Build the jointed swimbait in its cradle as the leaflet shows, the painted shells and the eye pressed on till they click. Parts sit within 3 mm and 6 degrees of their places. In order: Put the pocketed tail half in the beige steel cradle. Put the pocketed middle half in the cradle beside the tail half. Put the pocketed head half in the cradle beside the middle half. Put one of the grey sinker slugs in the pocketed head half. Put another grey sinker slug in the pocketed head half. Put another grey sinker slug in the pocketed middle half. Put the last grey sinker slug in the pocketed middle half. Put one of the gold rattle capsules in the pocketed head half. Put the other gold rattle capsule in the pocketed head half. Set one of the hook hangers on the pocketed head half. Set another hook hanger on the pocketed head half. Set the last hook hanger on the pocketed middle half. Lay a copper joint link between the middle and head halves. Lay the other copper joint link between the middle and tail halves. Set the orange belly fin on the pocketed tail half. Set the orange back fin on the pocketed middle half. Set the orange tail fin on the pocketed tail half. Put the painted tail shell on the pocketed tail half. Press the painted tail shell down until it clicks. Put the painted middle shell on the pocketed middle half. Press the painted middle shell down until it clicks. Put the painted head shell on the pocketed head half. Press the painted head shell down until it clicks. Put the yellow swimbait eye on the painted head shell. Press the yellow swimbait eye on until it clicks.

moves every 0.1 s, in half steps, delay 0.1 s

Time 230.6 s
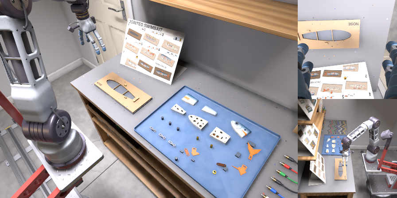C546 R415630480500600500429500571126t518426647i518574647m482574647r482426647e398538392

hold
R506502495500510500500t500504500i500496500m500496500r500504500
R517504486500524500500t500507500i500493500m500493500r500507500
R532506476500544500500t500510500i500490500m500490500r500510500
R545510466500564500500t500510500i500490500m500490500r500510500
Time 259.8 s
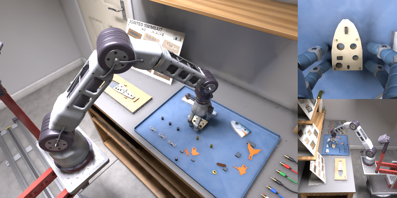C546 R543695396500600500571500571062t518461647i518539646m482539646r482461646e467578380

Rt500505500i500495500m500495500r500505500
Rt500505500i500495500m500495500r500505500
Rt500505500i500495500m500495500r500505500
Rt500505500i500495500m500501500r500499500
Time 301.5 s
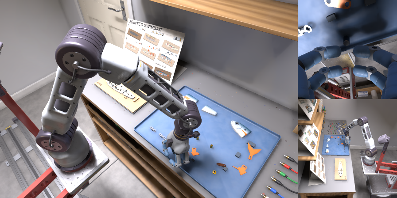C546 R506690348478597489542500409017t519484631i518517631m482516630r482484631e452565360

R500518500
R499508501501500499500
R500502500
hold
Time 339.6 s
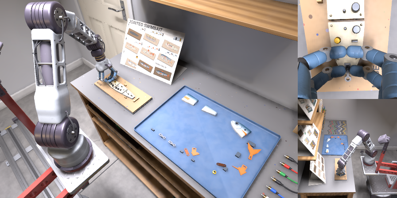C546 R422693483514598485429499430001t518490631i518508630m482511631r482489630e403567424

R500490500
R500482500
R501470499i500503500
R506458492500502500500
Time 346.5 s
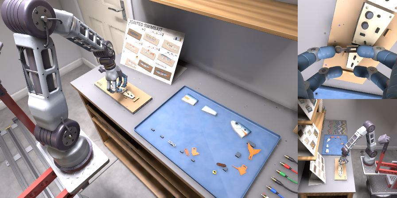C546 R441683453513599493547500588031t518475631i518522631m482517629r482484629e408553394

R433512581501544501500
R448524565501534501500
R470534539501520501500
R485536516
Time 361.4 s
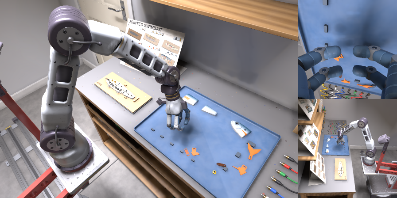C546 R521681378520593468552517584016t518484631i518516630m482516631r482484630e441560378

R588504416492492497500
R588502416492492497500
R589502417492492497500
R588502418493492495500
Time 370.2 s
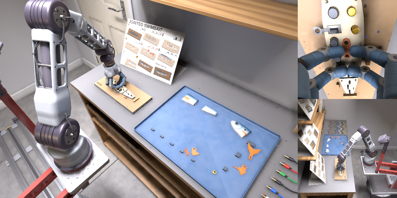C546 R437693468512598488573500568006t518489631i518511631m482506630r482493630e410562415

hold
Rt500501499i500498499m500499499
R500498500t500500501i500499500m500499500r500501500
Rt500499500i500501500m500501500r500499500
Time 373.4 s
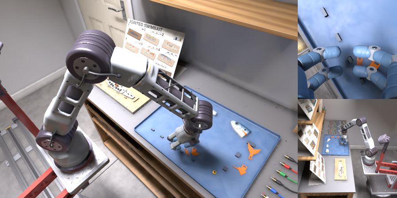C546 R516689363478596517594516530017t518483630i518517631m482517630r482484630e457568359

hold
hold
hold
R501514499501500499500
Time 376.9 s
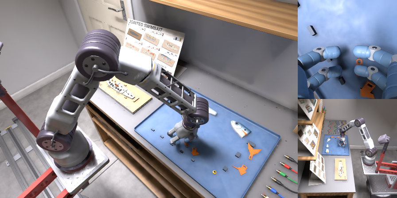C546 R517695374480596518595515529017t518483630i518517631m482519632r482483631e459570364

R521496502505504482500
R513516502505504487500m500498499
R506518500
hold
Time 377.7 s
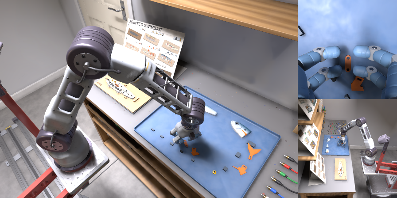C546 R522693374494597522596500526017t518483630i518517631m482516631r482483631e456567363

R501532499500506500500
R501524499
R500516500
hold
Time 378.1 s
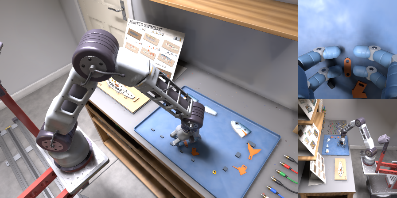C546 R522699374495597522597500523017t518483630i518517631m482516631r482483631e459570362

hold
Rt500503500i500496499m500497500r500503500
Rt500505500i500495499m500496500r500505500
R500500500i500495500m500496501
Rt500504500i500495500m500496500r500504500
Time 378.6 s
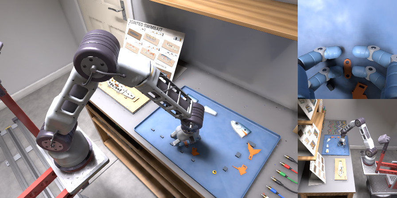C546 R522699374495597522597500523012t518486630i518514630m482514630r482486630e460570362

Rt500503500i500495500m500496500r500504500
Rt500503500i500495500m500498500r500502500
Rt500503500i500495500m500501500r500499500
Rt500504500i500495500
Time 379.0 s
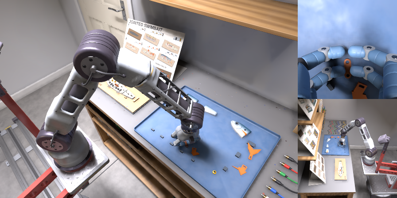C546 R522699374495597522597500523002t518490630i518509631m482512631r482488631e460570362

Rt500504500i500497500
Rt500504500
R500502500t500501499i500496498m500497499r500503499
Rt500501498i500495497m500496499r500504499
Rm500496499r500504499
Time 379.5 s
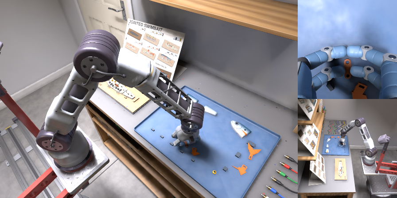C546 R522699374495597522597500523000t518493631i518505631m482512630r482488630e460570362

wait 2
R500482500
R497460503
R488436514500498500500
R475426529500494500500
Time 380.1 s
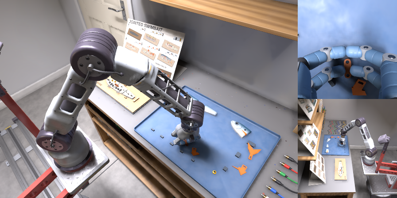C546 R522696374495597522597500523000t518492630i518505631m482512631r482488631e457568363

R451444556500488500500i500497498
R431474578501484501500
R422492589501484501500t500501499
R420496590500484500500
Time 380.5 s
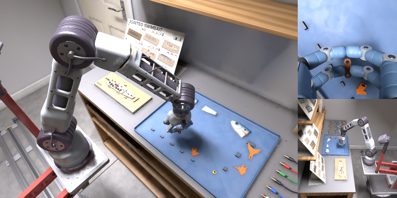C546 R512684385493597522595500530000t518492630i518505631m482512631r482488631e445561368

R419498592501484501500
R419498592501482501500
R420498590501482501500
R420498590501484501500
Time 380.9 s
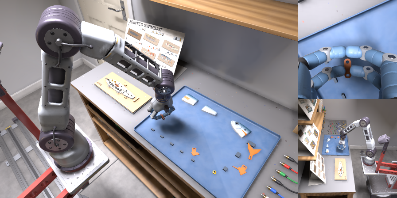C546 R495683405491597520591500542000t518492630i518505630m482512631r482488631e435556375

R419498589501484501500
R417498590501482501500
R420498590501482501500
R420498590501484501500i500498498
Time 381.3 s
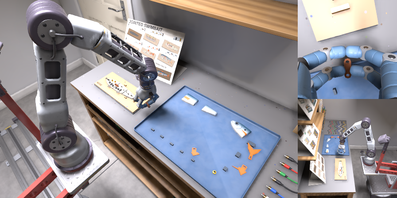C546 R479683422488597519586500552000t518492630i518505630m482512631r482488631e426554381

R419496592501484501500
R419498592501484501500t500501499
R422498589504484502500
R428500584504484502500
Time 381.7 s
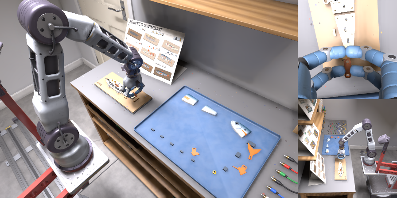C546 R459682444485597517578501563000t518492630i518505630m482512631r482489631e420554388

R438512571501486501500
R453526555501490501500
R473534533501494501500
R490532515
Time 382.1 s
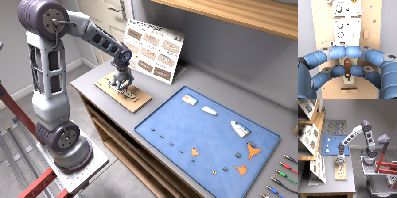C546 R445685459483597516571500571000t518492630i518505630m482512631r482489631e418555396

R498520504
R500506500
hold
hold
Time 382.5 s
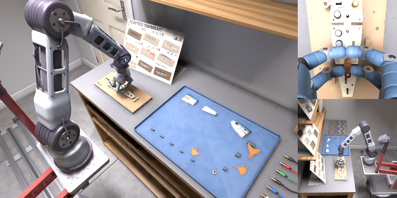C546 R444689461483597517570500571000t518492630i518505630m482512631r482489631e419557400

R500500500
R500502500500498500500
R500506500499496499500
R503508500
R503508500
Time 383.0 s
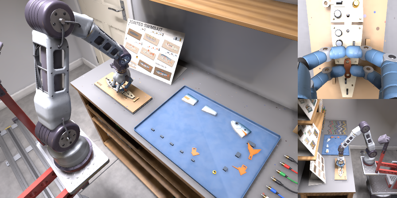C546 R444690461483597516569500572000t518492630i518505630m482512631r482489631e419557400

R500508500
R500508500
R500506500
R500506500
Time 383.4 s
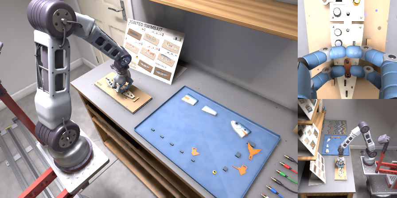C546 R444692461483597516569500573000t518492630i518505630m482512631r482489631e420558401

R500506500
R500506500
R500504500
hold
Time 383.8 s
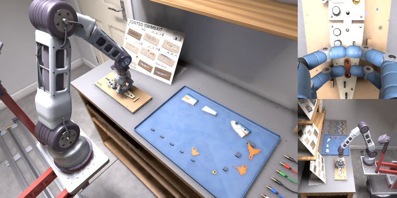C546 R444693461483597516569500573000t518492630i518505630m482512631r482489631e421558402

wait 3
Ri500499499
R500498500t500497500i500504500m500499499r500501499
Rt500494501i500509501m500502500r500498500
R500496500t500493501i500510501m500503500r500497500
R500490500
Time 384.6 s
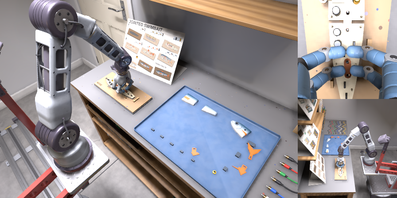C546 R444693461483597516569500573000t518490630i518507630m482512631r482488631e421558402

R499484499t500498500r500498500
R500478500i500501500
R500470500
R500456500
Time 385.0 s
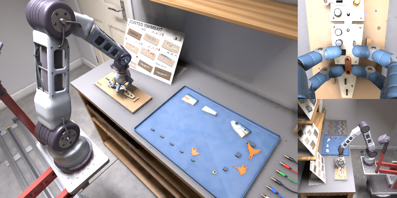C546 R444690461483597516569500573015t518485631i518515631m482514631r482486631e419557400

R500444500t500501500i500499500
R500442500
R500450500
R500470500
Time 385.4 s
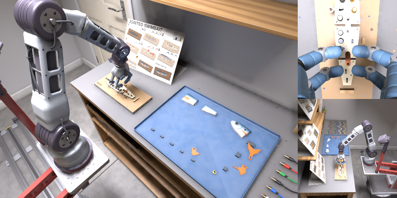C546 R444679461483597516569500573013t518485631i518515631m482514631r482485631e415554394

hold
hold
hold
B500496500
B500485500
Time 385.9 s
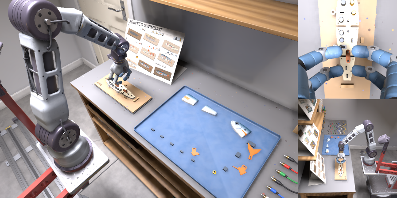C546 R444675461483597516569500573013t518486631i518515631m482514631r482485631e414553392

B500469500
B500455500
B500446500
B500444500
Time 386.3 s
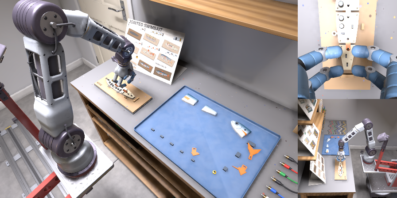C546 R450675455483597516569500573013t518486631i518515631m482514631r482485631e422553383

B500448500
B500457500
B500470500
B500486500
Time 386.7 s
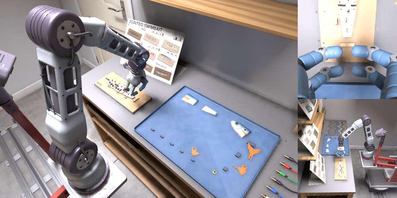C546 R468675437483597516569500573013t518486631i518515631m482514631r482485631e438553368

hold
hold
hold
hold
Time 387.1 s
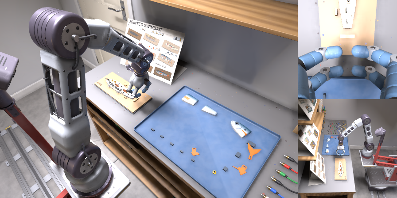C546 R471675434483597516569500573013t518486631i518515631m482514631r482485631e440553365

hold
R513502485500506500500t500497500i500503500m500503500r500497500
R530504464500514500500t500495500i500505500m500505500r500495500
R550506442500526500500
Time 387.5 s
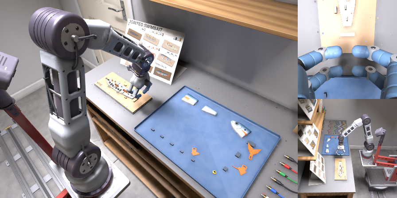C546 R473676432484597516571500570015t518484631i518516631m482516631r482484631e440553365

R565510426500534500500
R577512412500538500500
R581512405499540499500
R583512404499542499500
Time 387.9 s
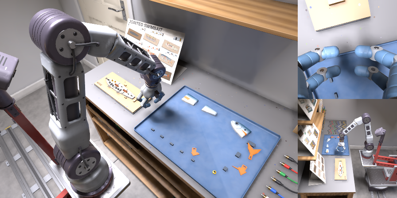C546 R487678416488597521586500550022t518481631i518519631m482519631r482481631e443552358

R583512404499542499500
R584512405497542500500
R584512405497542500500
R586512404499542499500
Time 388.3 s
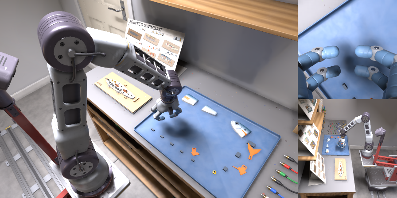C546 R505680395494597523598501521023t518481631i518519631m482519631r482481631e448552352

R584512403497542497500
R583512407496542498500
R578516411497540500500
R565528426499532499500
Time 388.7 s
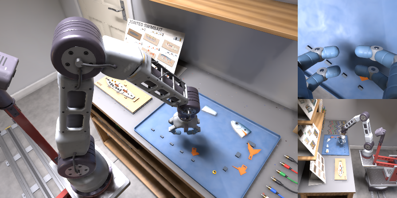C546 R523683375502597523600501490023t518481631i518519631m482519631r482481631e456554347

R549542447499522499500
R528546471499514499500
R512540489
R501522499
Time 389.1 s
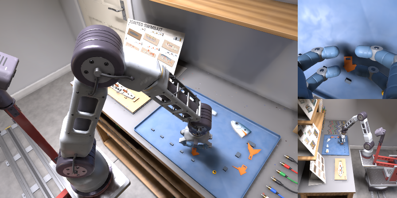C546 R532691365505597522597500476023t518481631i518519631m482519631r482481631e467558344

R500508500
hold
hold
R500516500
R500530500
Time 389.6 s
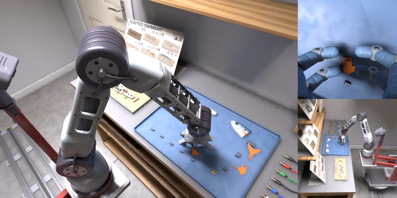C546 R532693365506597522597500476023t518481631i518519631m482519631r482481631e469559344

R500532500
R499526499
R500516500
hold
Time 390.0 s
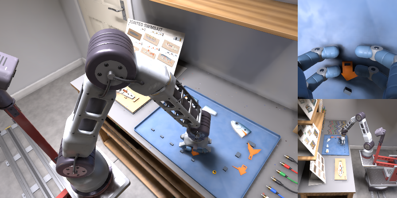C546 R532699365506597522597500476023t518481631i518519631m482519630r482481631e473562344

hold
Rt500505500i500496500m500497501r500503501
R500502500t500506500i500495500m500496501r500504501
Rt500506500i500495500r500504501
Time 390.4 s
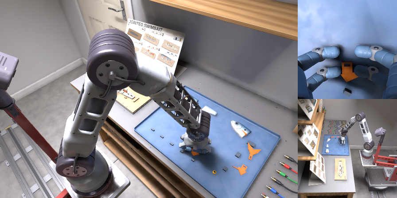C546 R532699365506598521597500476021t518482631i518519631m482519630r482481630e473562344

Ri500495500m500496501r500504501
Rt500502500i500495500m500496501r500504501
R499500501t500502500i500495500m500496501r500504501
Rt500503500i500494500m500501500r500499500
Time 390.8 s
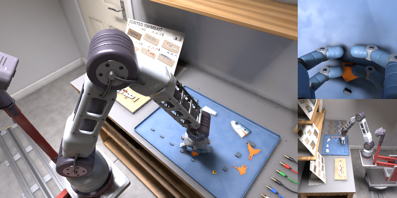C546 R532699365506598521597500475008t518488631i518512631m482514631r482486631e473562344

Rt500504500i500494500
Rt500504500i500494499r500499499
Rt500504500
Rt500504500
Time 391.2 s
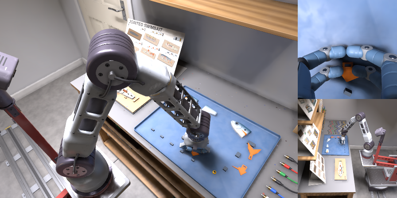C546 R532699365506597522597500476000t518491631i518506631m482515630r482485630e473562344

Rt500499499i500499499
Rt500501498i500495498m500496499r500503499
R500502500r500504499
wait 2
R500482500
R497460503
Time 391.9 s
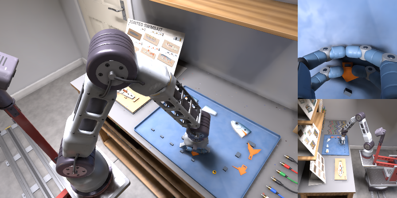C546 R532699365505597522597500476000t518492630i518504631m482514630r482486630e473562344

R488436514500502500500
R473426530500504500500
R451444556500510500500
R432474580500514500500i500497498
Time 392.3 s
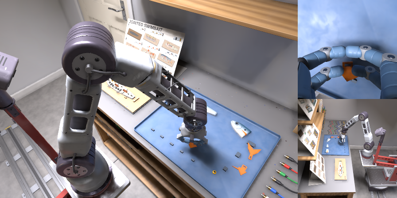C546 R528685369507597522596499473000t518492630i518504631m482514631r482486631e462556344

R422492592500514503500
R419496592501514501500
R419498592500516500500t500501499i500498498
R419498592500516500500
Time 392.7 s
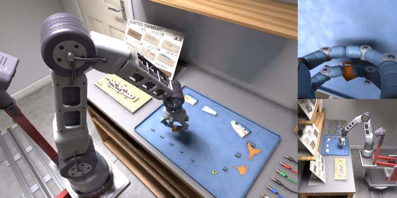C546 R514683386508598521593500464000t518492630i518504631m482514631r482486631e449552349

R420498593501514501500
R419498592501514501500
R419498592501516501500
R419498592501516501500
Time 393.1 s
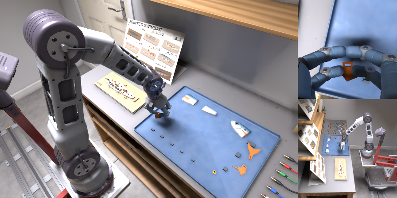C546 R494683408511598519588499453000t518492630i518505630m482514631r482486631e441551354

R420498593501516501500
R420498593501516501500
R420498593501514501500
R420498593501514501500
